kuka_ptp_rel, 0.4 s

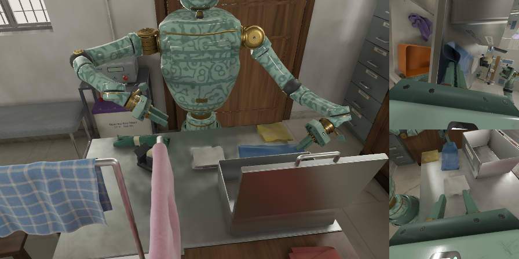R joints 93 63 -92 108 146 -55 -57, 481 -157 197, 7 82 -57, 99 1 14, 40. L joints 25 38 10 73 125 -111 32, 505 384 46, 31 -77 -56, 0 -59 81, 3. Torso joints 292. Base. Camera 1332 -43 769, -81 0 -59, 2 100 -3

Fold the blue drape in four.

L: PTP_REL {A1 -1.27, A2 3.52, A3 -4.66, A4 17.33, A5 -8.58, A6 2.79, A7 10.71}
L: GRIP(3.7)
